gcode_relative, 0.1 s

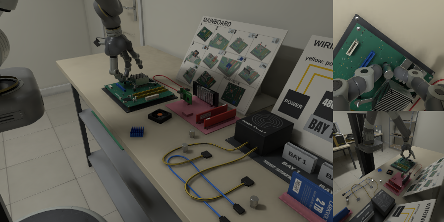R 502 222 60, 14 10 -99, 80 58 17, 18, tips 0 -23 176, 30 98 175, 0 19 178, -30 96 176. Camera 143 -760 434, 44 76 -47, 86 -51 -2

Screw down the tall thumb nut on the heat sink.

G91 G1 X0.7 Y-0.1 Z0.4 A-0.1 B-0.1 C9.2 S20.8
M100 (thumb) 0.0 -1.2 0.2
M100 (index) 0.0 6.0 -4.0
M100 (ring) 0.0 7.0 -4.0
